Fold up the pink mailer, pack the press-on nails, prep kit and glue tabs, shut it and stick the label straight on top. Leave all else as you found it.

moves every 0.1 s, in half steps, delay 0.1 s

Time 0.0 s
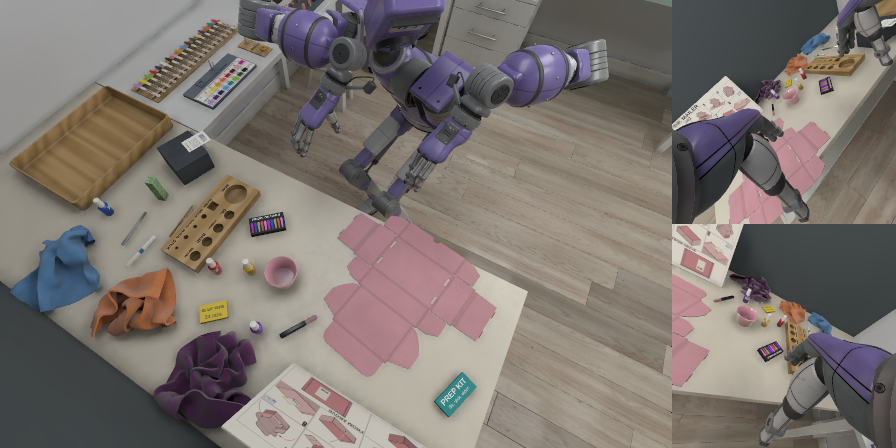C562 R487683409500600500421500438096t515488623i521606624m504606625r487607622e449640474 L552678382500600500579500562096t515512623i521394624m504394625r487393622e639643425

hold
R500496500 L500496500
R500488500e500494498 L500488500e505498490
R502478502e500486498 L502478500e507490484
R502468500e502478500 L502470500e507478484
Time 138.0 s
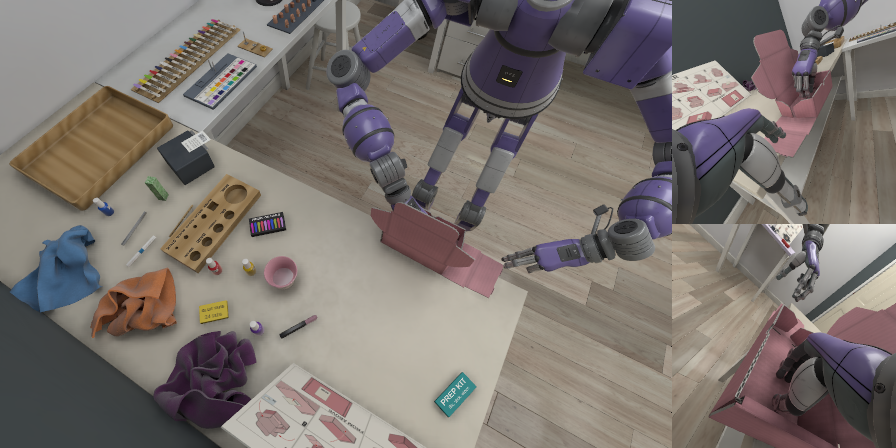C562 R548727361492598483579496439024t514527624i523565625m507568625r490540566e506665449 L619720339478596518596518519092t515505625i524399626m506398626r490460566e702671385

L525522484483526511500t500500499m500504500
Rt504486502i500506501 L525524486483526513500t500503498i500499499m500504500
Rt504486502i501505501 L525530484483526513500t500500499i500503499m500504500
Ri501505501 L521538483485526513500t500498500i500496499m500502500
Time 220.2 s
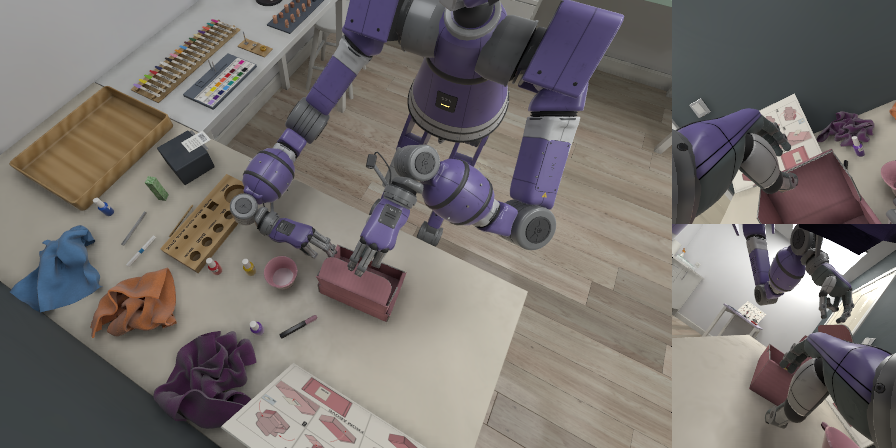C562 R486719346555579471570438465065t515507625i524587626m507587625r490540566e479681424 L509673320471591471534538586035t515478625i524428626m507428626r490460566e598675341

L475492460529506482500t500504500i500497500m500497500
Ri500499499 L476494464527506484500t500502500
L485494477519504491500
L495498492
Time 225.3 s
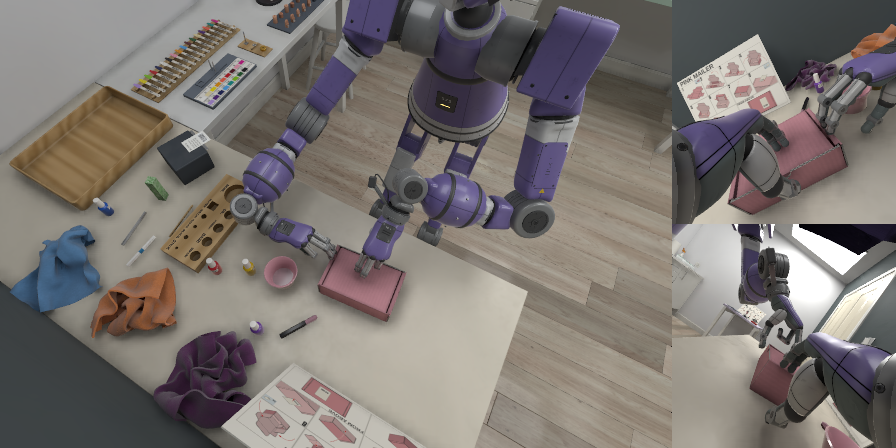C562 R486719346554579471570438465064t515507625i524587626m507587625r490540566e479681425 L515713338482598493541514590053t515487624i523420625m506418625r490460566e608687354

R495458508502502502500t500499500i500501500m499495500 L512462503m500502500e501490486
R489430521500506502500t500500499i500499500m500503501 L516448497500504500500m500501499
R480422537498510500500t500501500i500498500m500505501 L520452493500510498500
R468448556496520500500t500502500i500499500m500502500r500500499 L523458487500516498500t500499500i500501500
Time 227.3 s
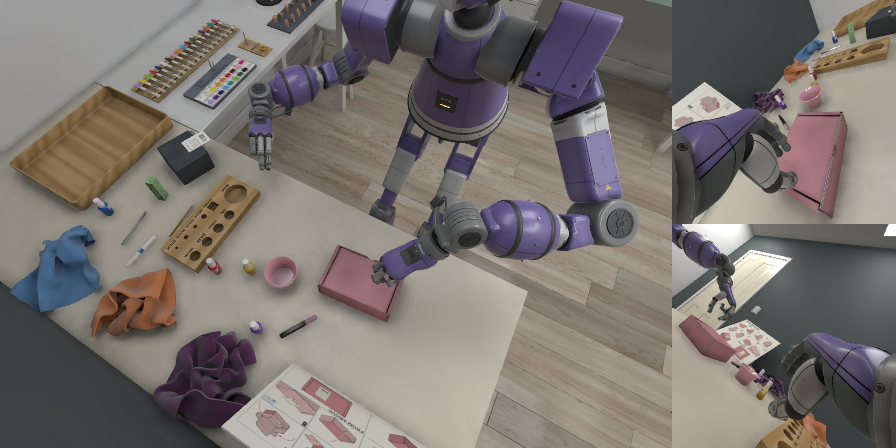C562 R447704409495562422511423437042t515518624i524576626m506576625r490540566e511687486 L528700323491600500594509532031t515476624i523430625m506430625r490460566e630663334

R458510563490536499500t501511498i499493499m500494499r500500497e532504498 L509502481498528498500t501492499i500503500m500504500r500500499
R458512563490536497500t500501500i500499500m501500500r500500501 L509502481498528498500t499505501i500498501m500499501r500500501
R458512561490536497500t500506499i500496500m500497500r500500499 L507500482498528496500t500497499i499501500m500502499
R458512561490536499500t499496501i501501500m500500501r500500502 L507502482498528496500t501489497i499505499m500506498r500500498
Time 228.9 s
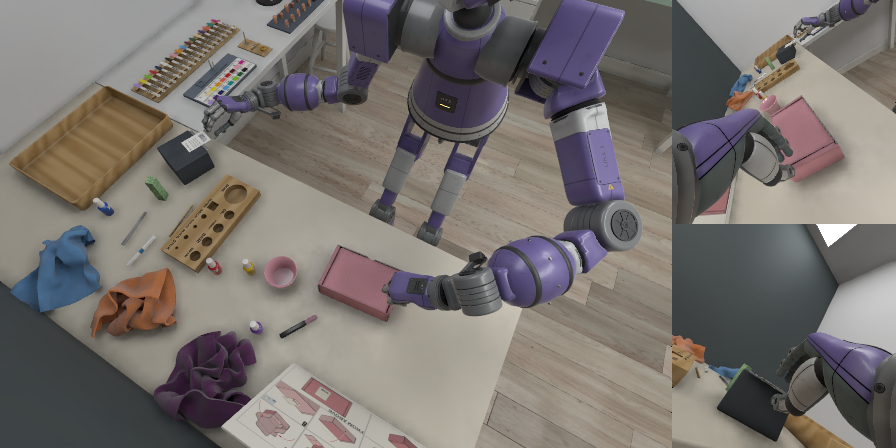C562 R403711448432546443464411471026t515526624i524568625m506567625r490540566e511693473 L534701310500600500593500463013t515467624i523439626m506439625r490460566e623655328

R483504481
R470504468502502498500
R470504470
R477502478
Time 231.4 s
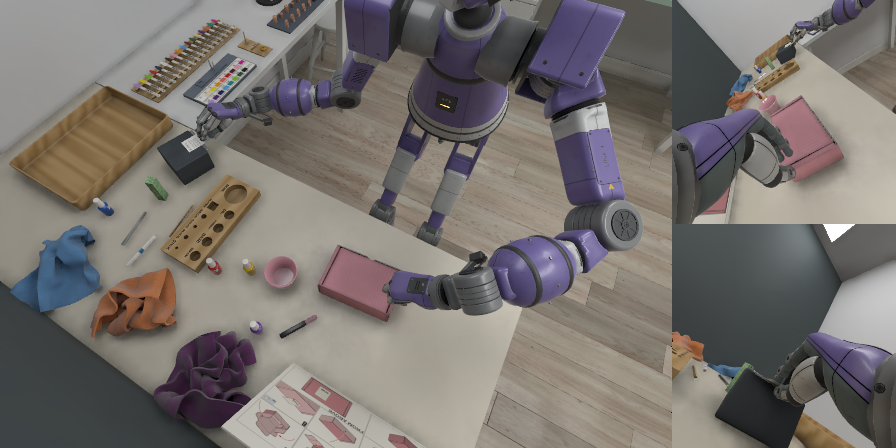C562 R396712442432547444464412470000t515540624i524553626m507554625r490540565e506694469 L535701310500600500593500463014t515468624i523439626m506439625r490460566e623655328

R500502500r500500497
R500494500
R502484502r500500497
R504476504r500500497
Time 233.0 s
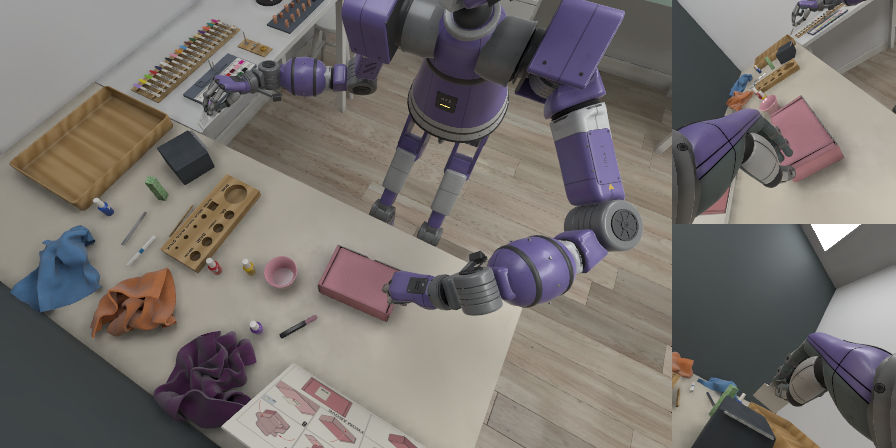C562 R406693450431546444464411471000t515541623i524552625m506552625r490543556e518691480 L534701310500600500593500463014t515468624i523439626m506439625r490460566e623655328

R522490415504492500500e514502497
R525488399506492500500
R525490399506490500500t501505498i499496498
R524490403504490498500t501506498i498495498m500497498
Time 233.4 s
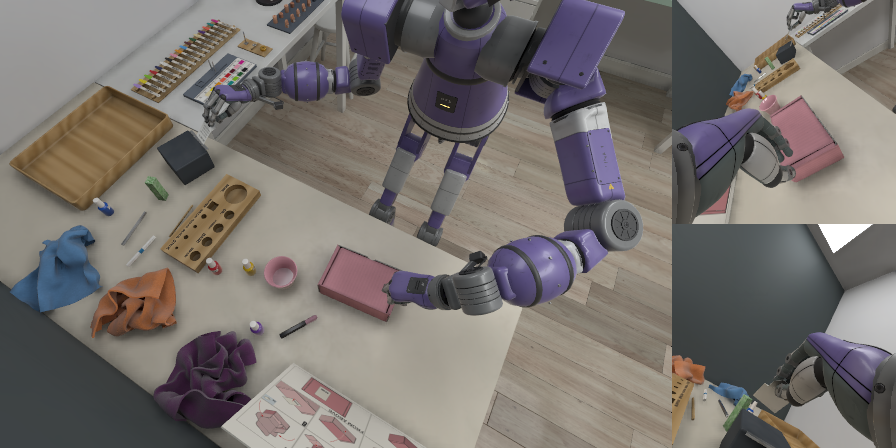C562 R410692435433547443466412467000t515541623i524552625m506552625r490543556e521692480 L534701310500600500593500463014t515468624i523439626m506439625r490460566e623655328

R527488402504490498500t501505498
R530488404504490500500i499496499m500497499
R535490402504490500500t501506498m500497499e483494511
R538492406504490500500t501505499m500498499e481490517
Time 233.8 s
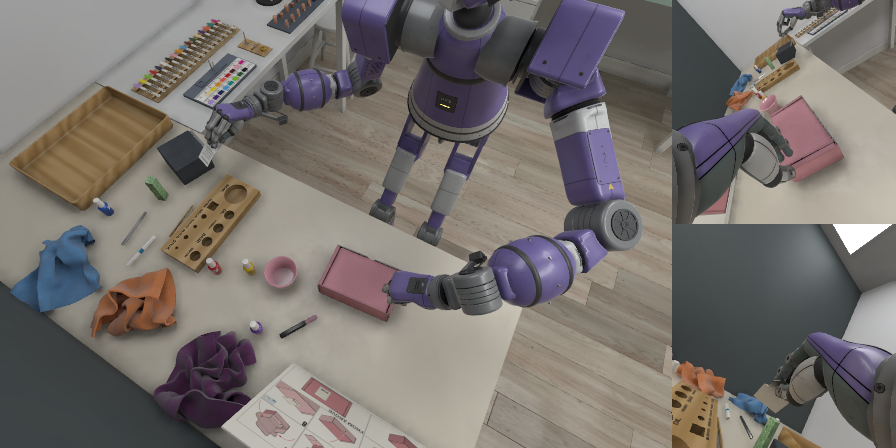C562 R416690413438550439468413462000t515541623i523552625m506551624r490543556e520692479 L534701310500600500593500463014t515468624i523439626m506439625r490460566e623655328

R546494411504490502500t501506498m500497498e481490513
R554494417502488502500t501507498i498495498e481492511
R560494418500488502500t501508497e477492513
R567496420500488502500t501506498i499496498
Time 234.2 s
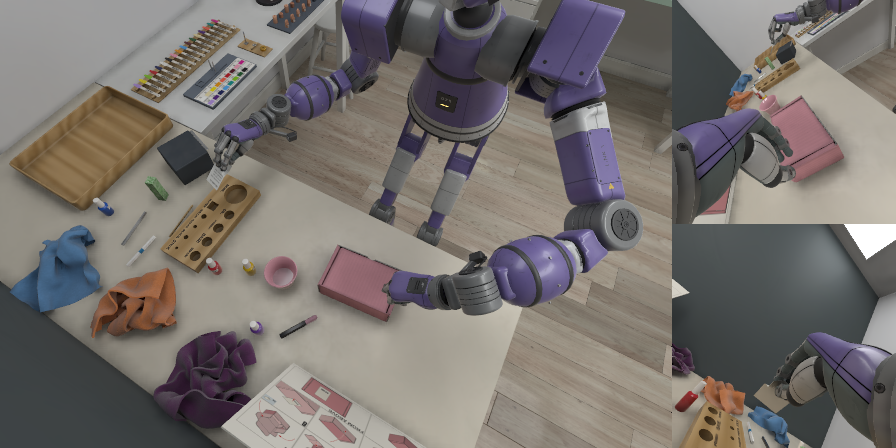C562 R426688393442551436472414457000t515541623i524552625m506551624r490543556e516690482 L534701310500600500593500463014t515468624i523439626m506439625r490460566e623655328

R571498427498488502500t501507498i499495498
R573500431498488504500
R575498433498490504500t501506498m500497499e491506485
R576500435498490502500t501507498e497510478
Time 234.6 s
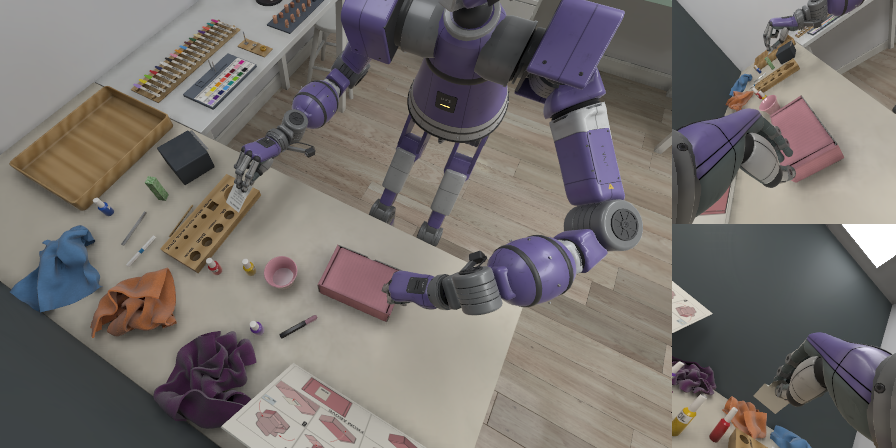C562 R442688376447549431478413456000t515541623i524552625m506551624r490543556e509687485 L534701310500600500593500463014t515468624i523439626m506439625r490460566e623655328

R577500433498488504500t501506498e502516470
R577502433498488504500t501505499i499496499m500497499e506520464
R576502437496488504500e512520463
R582502437496488504500t501504499m500498499e521520459
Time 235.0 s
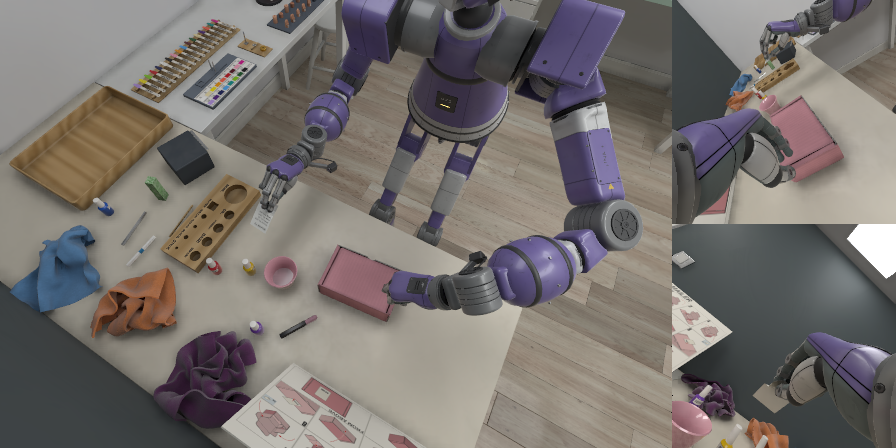C562 R459688362451546426483412456000t515541624i524552625m506552625r490543556e510691479 L534701310500600500593500463014t515468624i523439626m506439625r490460566e623655328

R582506441498488502500e529520460
R586508446500488502500
R589510452500488502500 L498500500
R589514458500488502500t501505497 L490500503
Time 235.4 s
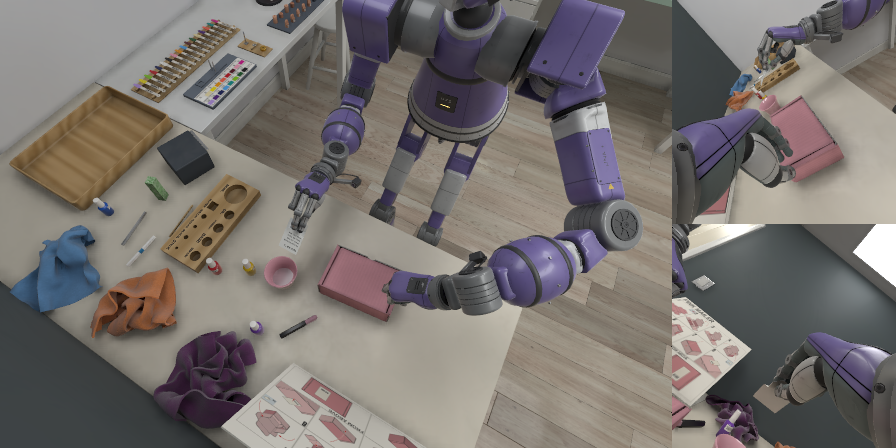C562 R478689348456544421489411456000t515540624i524551625m507552625r490543556e516695470 L534701310500600500593500463014t515468624i523439626m506439625r490460566e623655328

R591516460500488504500 L482502507
R593518460498488504500 L476502506498498500500
R587520462500490502500e496506474 L476500504
R572528467500492502500t502507498 L476500506
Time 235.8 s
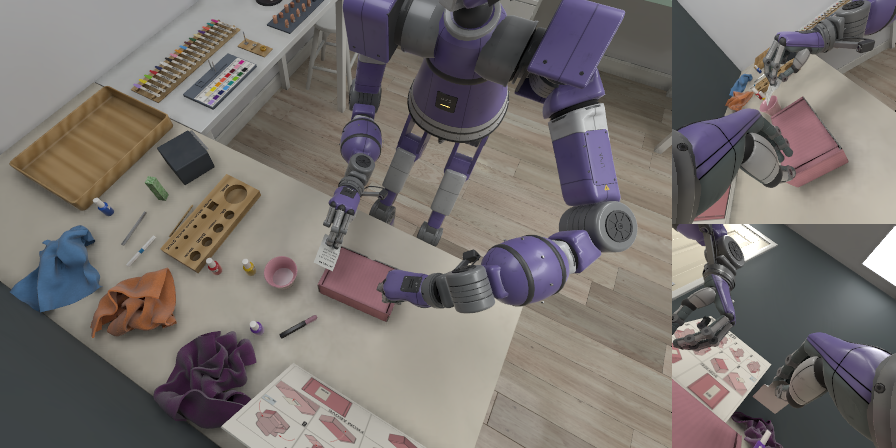C562 R498692339462542418495410456000t515540623i524551625m507551625r490543556e520697464 L531702311500600500593500464014t515468624i523439626m506439625r490460566e620655327

R552540473500494500500t502508498i499496498m499497498 L478500507500498500500
R527548482500496500500t502509498 L475500508
R505546488 L478500507
R496530494 L486500503
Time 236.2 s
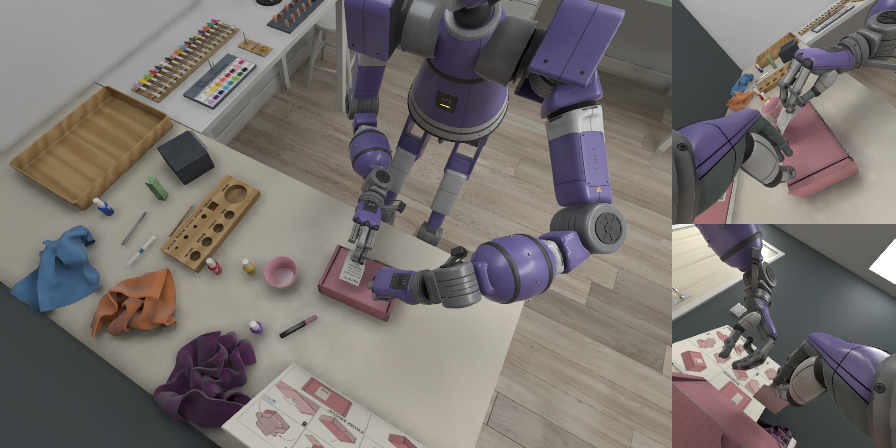C562 R510700333465541416498410457000t515540623i524551625m506551624r490543556e517698458 L526702313500600500594500465014t515468624i523439626m506439625r490460566e616656327

Rt501504499i499496499m500498499
hold
hold
hold
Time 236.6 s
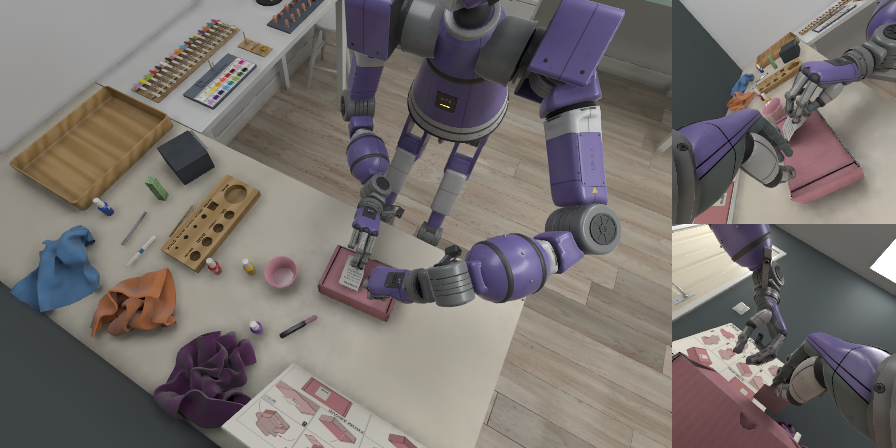C562 R510704332465541416498410456000t515541624i524552625m506552625r490543556e514698457 L524701313500600500594500465014t515468624i523439626m506439625r490460566e614656327

hold
R502504500 L475506512e482498497
R502510500 L452510527
R500512500 L442510530
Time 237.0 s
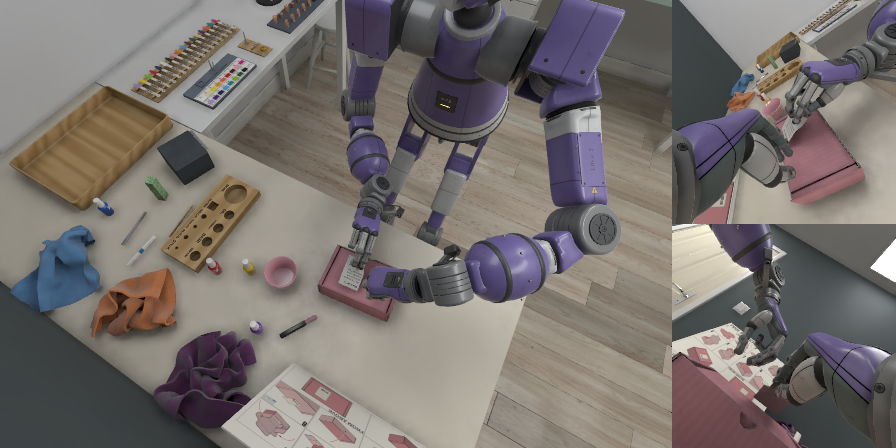C562 R510704332465542416498410456000t515541624i524551625m506552625r490543556e514698457 L522702314500600500594500465014t515468624i523439626m506439625r490460566e613656327

R502512500 L442510528
R504514502502500500500 L442516530
R504514506504500498500 L450520529
R502510504 L471524518
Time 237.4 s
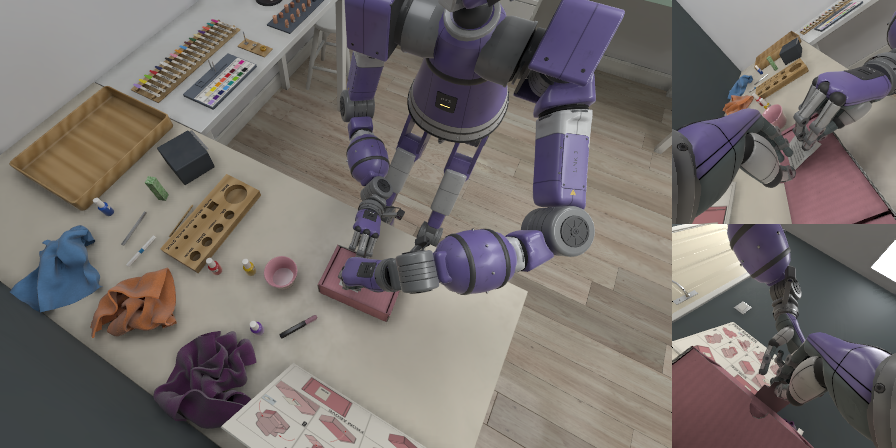C562 R511707332465542416498410456000t515541624i524551625m506552625r490543556e514698456 L509705321500600500593500465014t515468624i523439626m506439625r490460566e602658328

R500504502 L489530507
R500502500 L500528502
R500504500502500500500 L502520500
R500504500 L500516500
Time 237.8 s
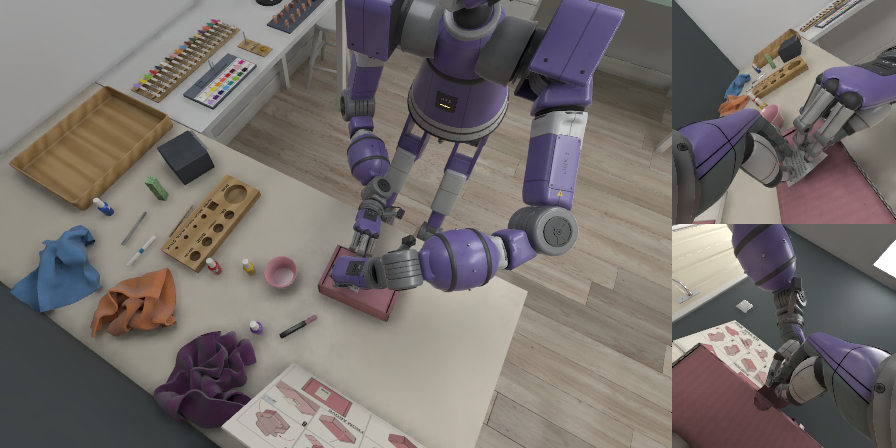C562 R511709333466543417497411455000t515540624i524551625m506552625r490543556e514698457 L505711323500600500593500465014t515468624i523439626m506439625r490460566e598661330

R500504500502500498500 L500514500
L502512500
Rt502506498i499495498 Lt500499500
Li501499500
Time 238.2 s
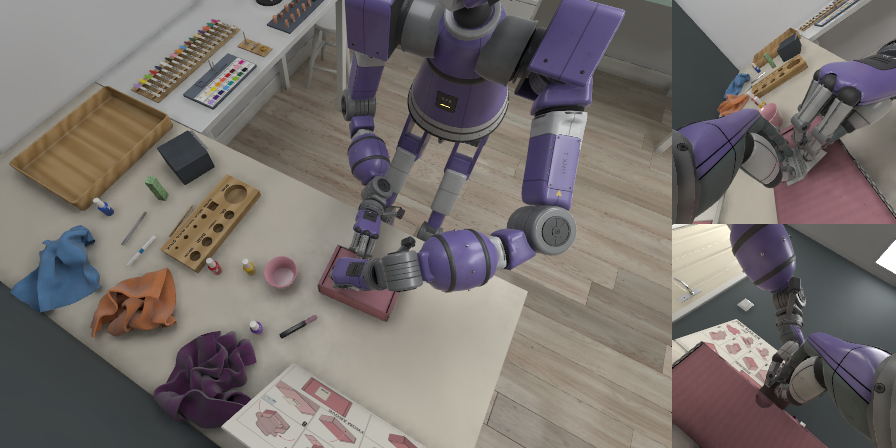C562 R511709333466545417496412454000t515540624i524551625m506551625r490543556e515698457 L505712323500600499594500465014t515468624i523440625m506439625r490460566e598662330

hold
Li501498500
Lm500499501
Rt502504499i499497499m500498500 Lt499499500
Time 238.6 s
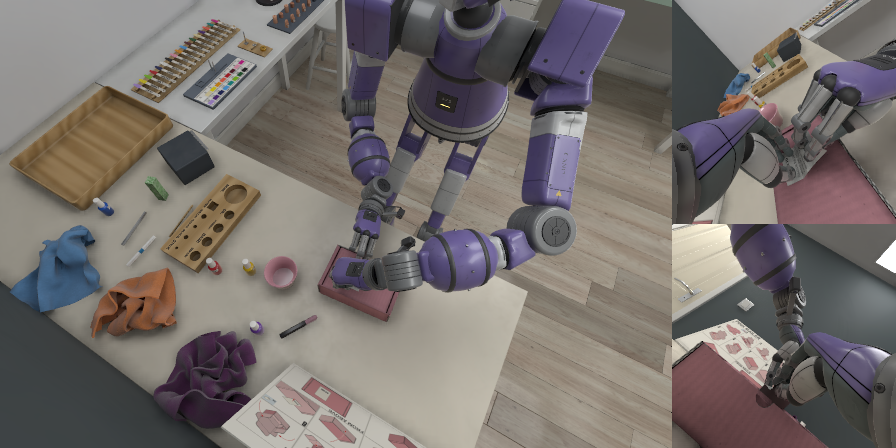C562 R511709333466545417496412453000t515541624i524551625m506552625r490543556e515698457 L505712323500600499594500465014t515468624i524439625m506439625r490460566e598662330

Rt501501500i499499500m500499500 Li500499500
R500498500t500499500i500501500m500501500 Lt499498500i499500500m500498501
R500498500502500500500t500499500i500501500
Rt500501500i500499500m500500499
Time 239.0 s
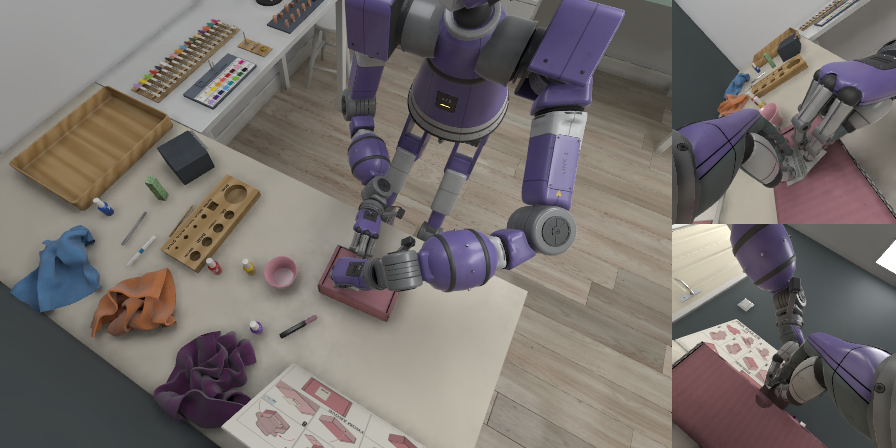C562 R511709333466545417496412453000t515540624i524551625m506552625r490543556e515698457 L505712323500600499594500465014t515468625i524438625m506440625r490460566e598662330

R500498500502500498500t500501500i500501500m500501500 Li500501500
R500496500t500498500i500502500m500503500
R504494506502500498500t500492500i501512501m500508501r500499503
R507494514504500498500t501497499i500504500m500503500r500498504 Lt499498499
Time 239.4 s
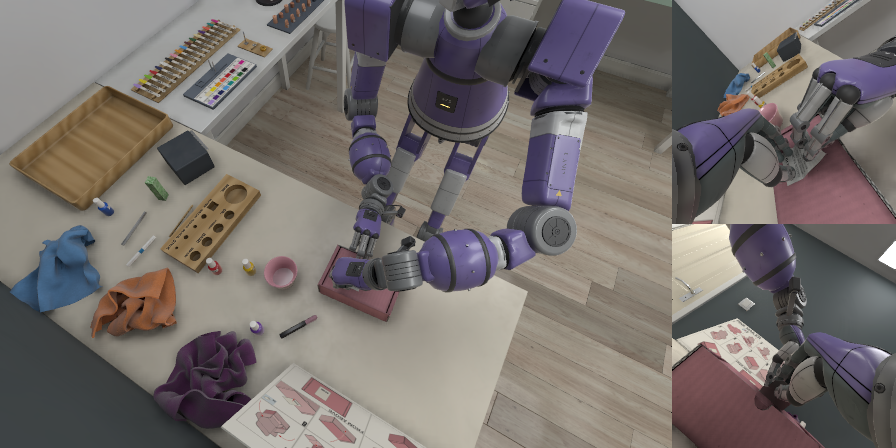C562 R511709333466546418496412452000t514538624i524552625m506553625r490543556e516698458 L505712323500600499594500465014t515468625i524439625m506439625r490460566e598662330

R509492521504500498500t500494499i500507500m500507501r500499505
R512490527506500498500t500499499i499501499m500502500r500499505e518494531
R516482537506500496500t500494499i499507500m500507500r500499505e511492539 Lt499502501m501497501
R519478545508500497500t501497499i499503500m500503500r500499504e519488549 Li500498501
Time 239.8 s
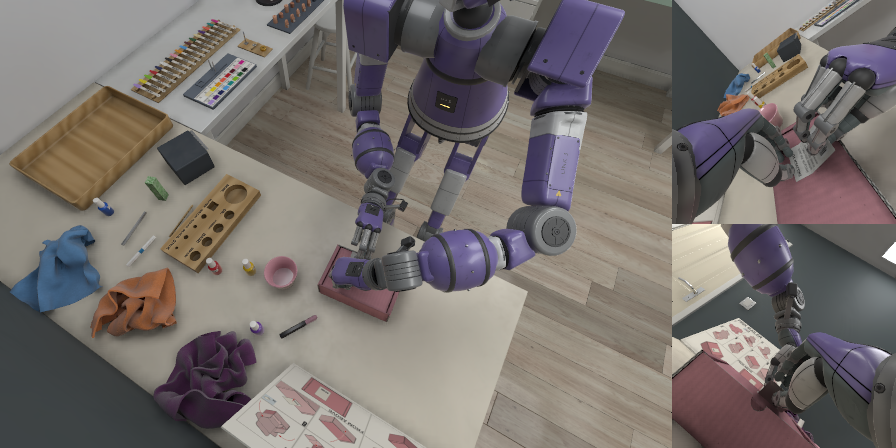C562 R513707337467550420495414449016t515529624i524560626m506560625r490541561e520698462 L505712323500600499594500465010t515465624i523440625m506440625r490460566e598662330

R517478551508500497500t501492499i500507500m500507500
R509474551508500497500i500504500m500504500 Lt500503500
R501474550508500495500t500492500i500506500m500506500r500500501
R497474550508500495500t500493500i500505500m500505500 Lt500504500
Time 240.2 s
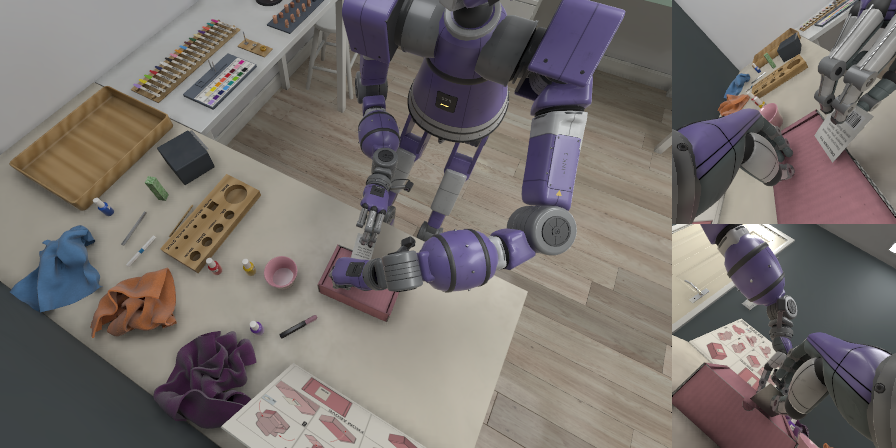C562 R516703348468556423492418444028t516523623i524566625m506566625r490540565e526694474 L505712323500600499594500465010t515465624i523440625m507439625r490460566e598662330

R495476550510500497500t500493500i500505500m500505500 Lt500504501i501498500
R495476548510500497500t500495500 Lm500497502
R498486528t500497501
Rt500500501
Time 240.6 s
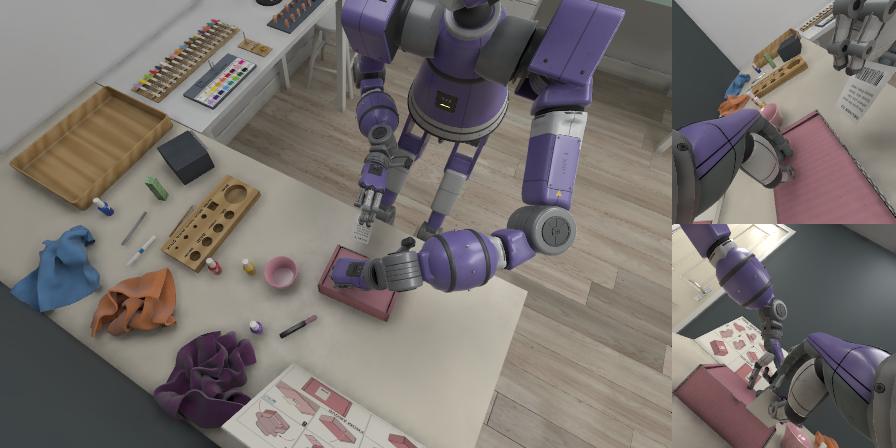C562 R516697360471562427490422438041t515515623i524572626m506572625r490540566e522689484 L505712323499600500594500465013t515467624i524439625m507439625r490460566e598662330

Rt500502501 Lm499496502
Rt500503501 Lt501503501
Rt500503500
Rt499503500 Lm500496502
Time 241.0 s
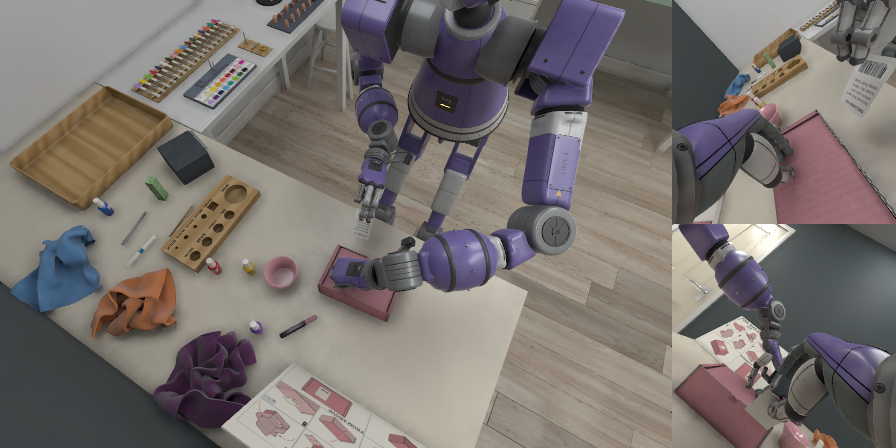C562 R516696361471562427490423438041t515516624i524572626m506572625r490540566e522689485 L505712323499600499594500465014t514467624i524438625m506439625r490460566e598662330

Rt499503500 Li499500500
Li499501500
Rt500502500
Li500501500
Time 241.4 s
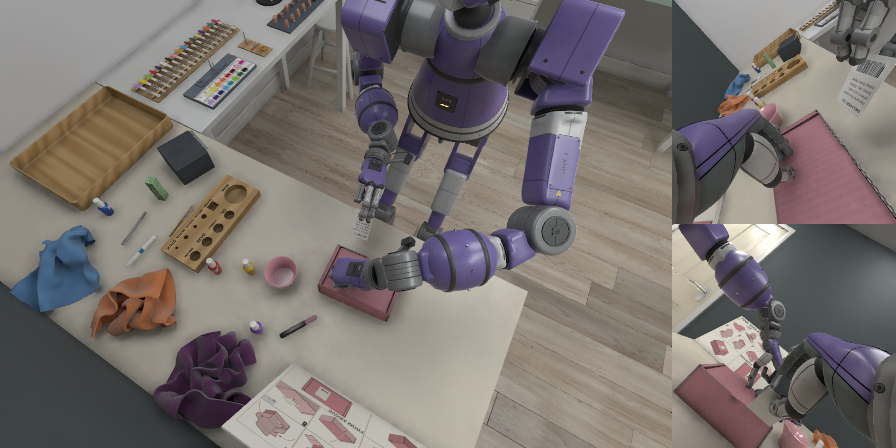C562 R516696361471562427490422438038t515519624i524572626m506572625r490540566e522689485 L505712323500600499593500465014t515467624i524438625m506439625r490460566e598662330

R499500492t500502500i500499500 L504506498m501495502
R498500472494500502500t501506499i500497499m500498499r500500499 L506492496
R497498456490502505500t501509498i500495499m500496499r500500497 L510480495
R497498450490502505500t501510498i499495499m500495499 L521474487t500499500m500501500
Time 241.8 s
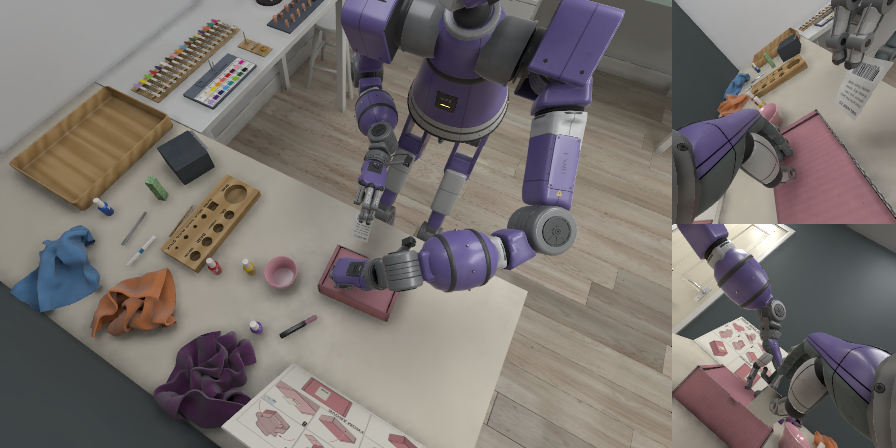C562 R515696358470561426490421439035t515521624i524571625m506572625r490540566e523690483 L505712323500600499593500465017t515469625i524439625m506436626r490460566e598661330

R499500452490500505500t500505499i500498500m500498500r500500497 L531476482t500498500m500503499
R497502454490500505500t500504500i500498500m500498500r500500497e501518454 L538480478m500504498
R495504454492502503500t500499500i500501500m500501500e477516454 L540482477
R489510457494502504500t500502500i500499500m500499500r500500497e461514455 L542482477
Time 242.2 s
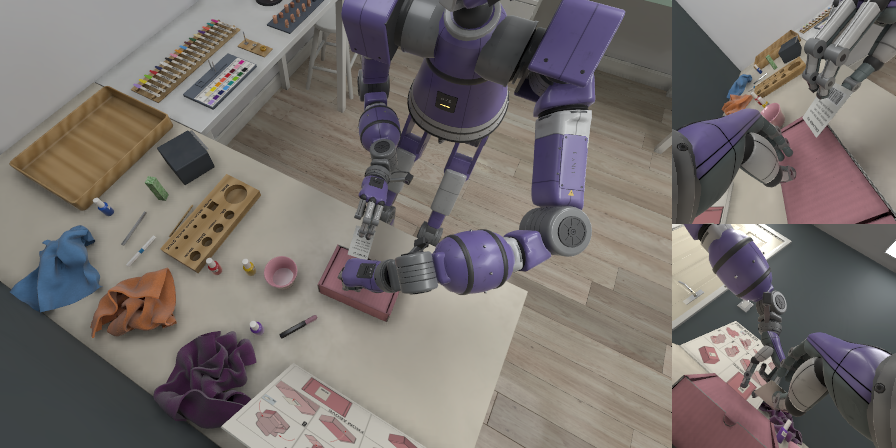C562 R515696347467553422493416446022t516530623i523567625m506568624r490540562e526695473 L512706320500600499594500465015t516468625i524439625m507438626r490460566e604659328

R487516459496500504500t500499500i500501500m500501500r500501497e459510457 L542482477
R485520461496500502500t500501500i500499500m500499500 L542484475
R482520463t500498500i500501500m500501500r500501497 L535486480
R482522465498500502500t500501500i500499500m500499500r500501498 L519494491
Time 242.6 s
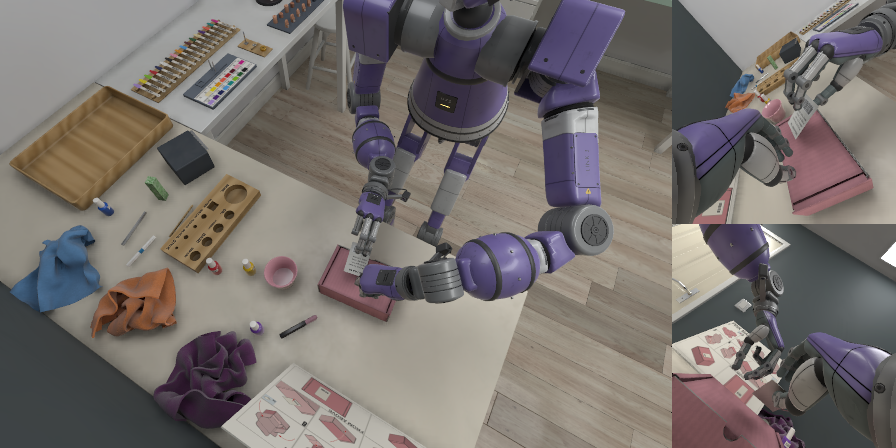C562 R512699337465549420494414450022t516530623i523567625m506568624r490541558e518697463 L521702314500600499594500465014t516468625i524439625m507439625r490460566e612657327

R484518471
R491510483t500506499i500495499m500495499r500501499
hold
Rt500505499i500496499m500496499
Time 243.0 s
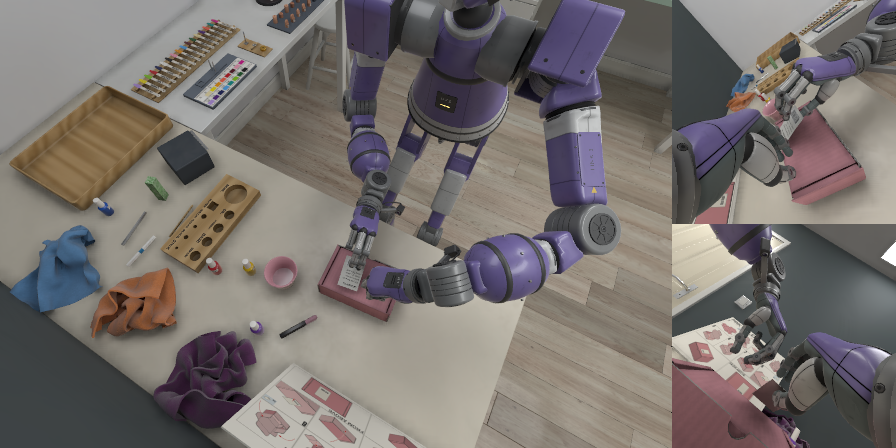C562 R508702331465548419495413451019t516532623i523566625m506566624r490542556e515698456 L523701313500600500594500465014t516468625i524439625m507439625r490460566e614656327

Ri500497500m500497500
Rt500502500
Rt500502500i499498500m500498500
Rt500503500i499498500m500498500
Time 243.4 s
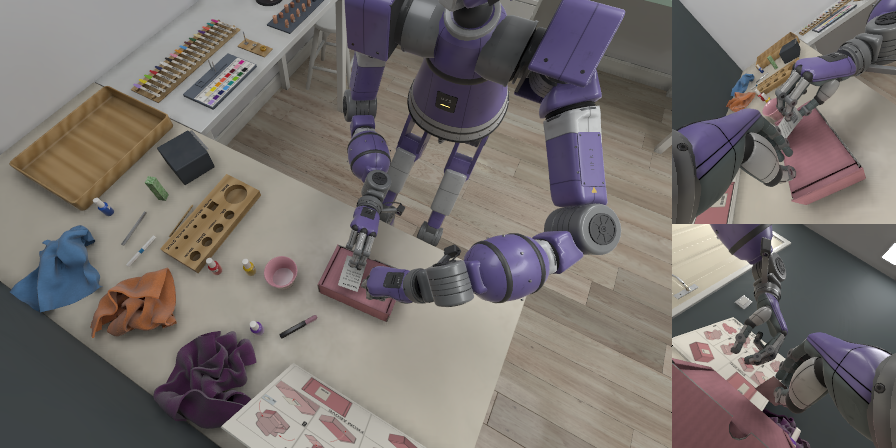C562 R509702331465548420495413451010t516536622i523561624m506562624r490543556e516698456 L523701313500600500594500465014t516468625i524439625m507439625r490460566e614656327

Ri500497500m500497500
Rt500502500
Rt500502500i500497500m500497500
Rt500503500i500497500
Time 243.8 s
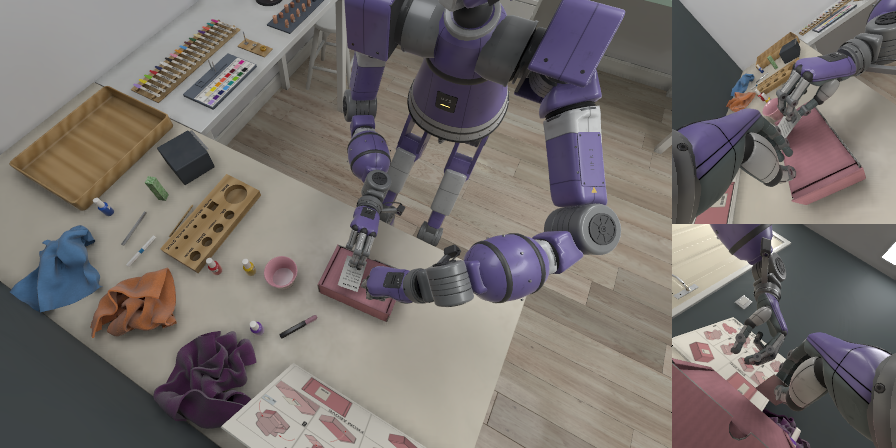C562 R509702331465548420495413451004t516539622i523558624m506559624r490543556e516698456 L523701313500600500594500465014t516468625i524439625m507439625r490460566e614656327

Rm500498500
Rt500503500i500498500m500498500
R502506502500502498500t500503499i500498499m500497499 L492502505
R504512504502506496500t500503499i500497499e502500500 L473504516502502500500
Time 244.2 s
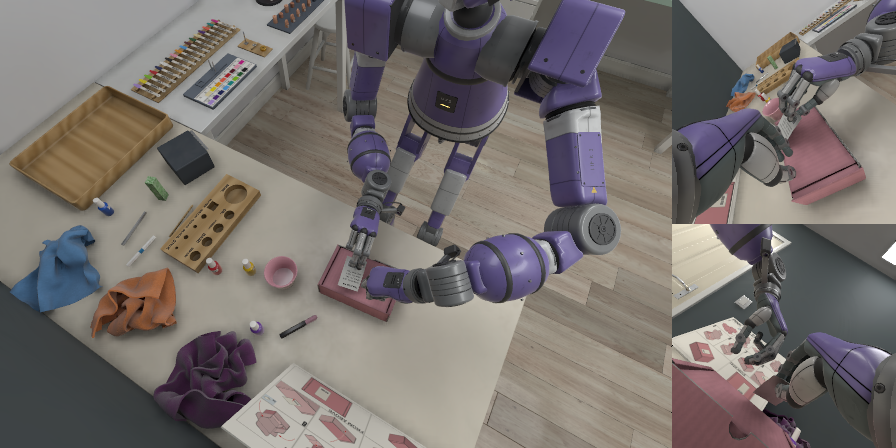C562 R509702331465548420495413451000t516542622i523555624m506556624r490543556e516698456 L523701313500600500594500465014t516468625i524439625m507439625r490460566e614656327

R506518504506508496500t500503499m500497499e504502498 L460506523
R504518504506508496500m500498500e508502499 L458506525e468500500
R504518504504506496500e506500498 L458508525
R504516502502504498500t500504499e500500498 L458508527
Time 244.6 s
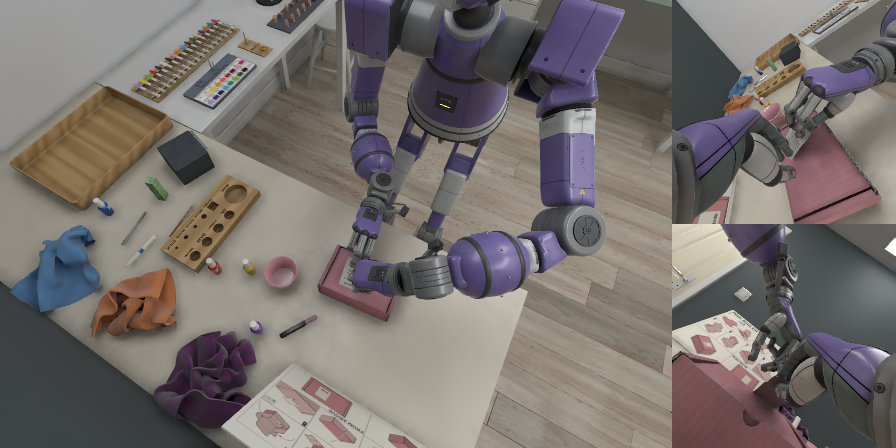C562 R510706332462552423489415448000t516542622i524555624m506555624r490543556e517698456 L515703318500600500593500464014t516468625i524439625m507439625r490460566e608657327

R500514500504502498500i499497500e498500498 L460512527
R498510500508500497500e500500498 L462514528
R498508498510500495500m500498499e500500498 L470518522
R498506498512500495500t500503499m500498500e498500498 L487528511
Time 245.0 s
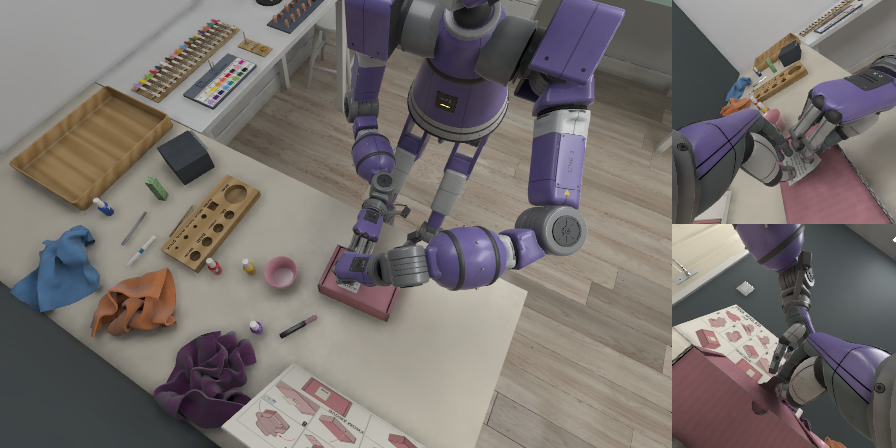C562 R510709333462556426487418444000t516542622i523554625m506555624r490543556e517698456 L506706324500600500593500464014t516468625i524439625m507439625r490460566e600658328

R500504498510500497500t500501500i500498499m500499500 L498528504
Rt500499501i500499500m500500501r500500501 L502524502
Rr500499502 L502520500
Rt500499500i500500501r500499503 L500518500
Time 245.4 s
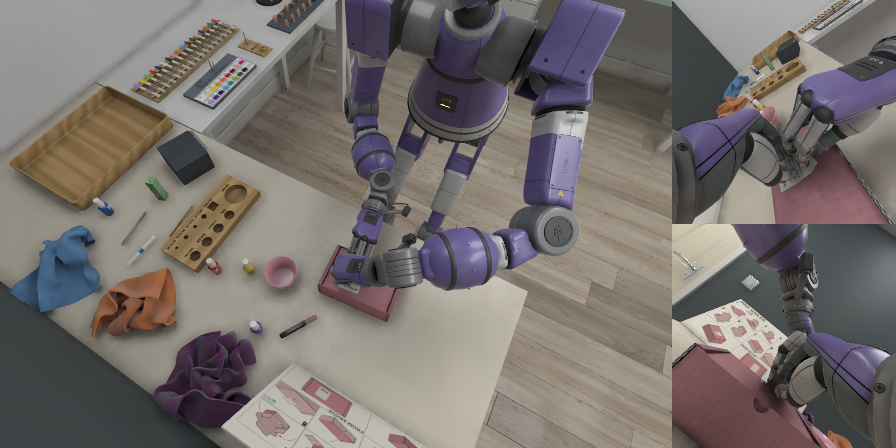C562 R510710332464561429485421440000t516540623i523554625m506555624r490543556e517698455 L505711325500600501593500464014t516468625i524439625m507439625r490460566e598661330

Rt500499500m500501500r500499504 L500514500
Ri500501500r500499504 Lt499499499
Rt499499500i500503500m500503500r500499506 L500510496
Rt499500500m500502501r500499505 L497510490i500499500
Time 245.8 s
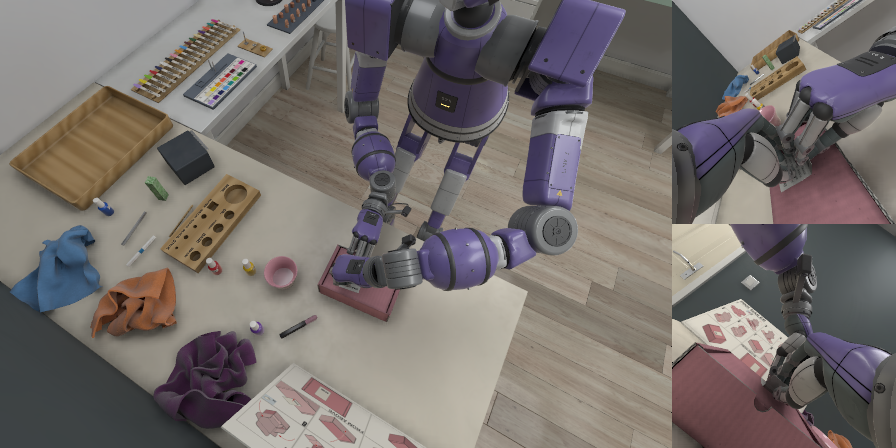C562 R510710332464561429485421440004t516536624i523554625m506555625r490541561e517698455 L505712325500600501593500464014t516468625i524440625m507439625r490460566e598661330

Rr500499504 L493508484
Rt499502500 L493508482t497499500m499499501
Rr500500501
Rt498503499 L504508502t498496499i500502500m500501500r500500499
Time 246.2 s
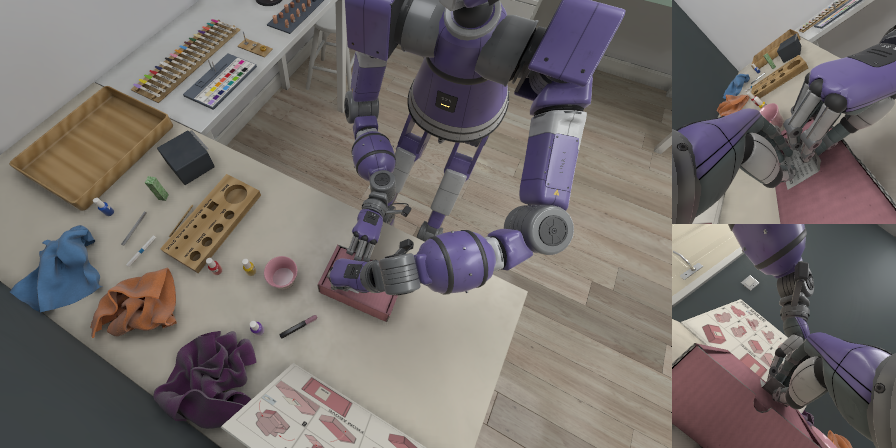C562 R510710332464561429485421440008t516534625i523557625m506557626r490540566e517698455 L504712322500600501593500464012t517466624i524439625m506440624r490460566e596661330

Rt498503499 L507508511t499491498i499504499m500503499r500500497
L509508517i499505499m500504499
Rt499503499 L509508515t501494498i500503499r500500497
Rt499503499 Lt501500500i501499500m500500501r500500497
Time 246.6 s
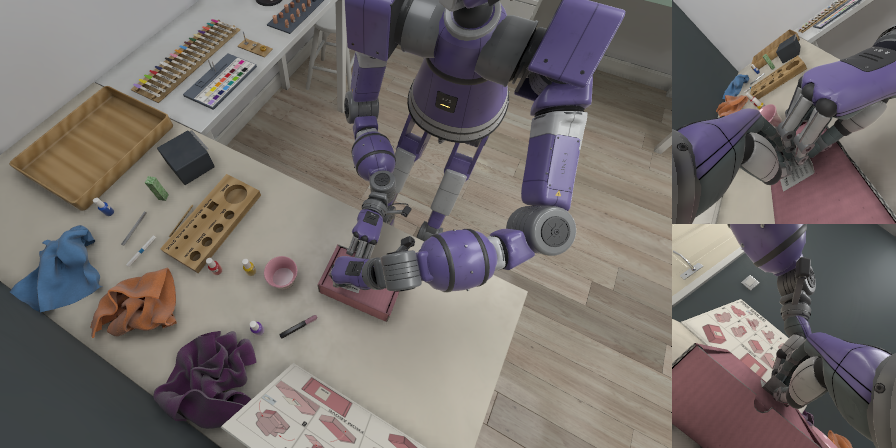C562 R510710332464561429485421440007t515535625i523557625m506557626r490540566e517698455 L505713325500600500593500464000t515459622i523444624m506443623r490460563e598662330

Lt500504501m500498501
Lt499509502i501494502m500494502r500500504
Lt499510503i501493503m501493503
Rt500501500 Lt499510503i501493503m501493503
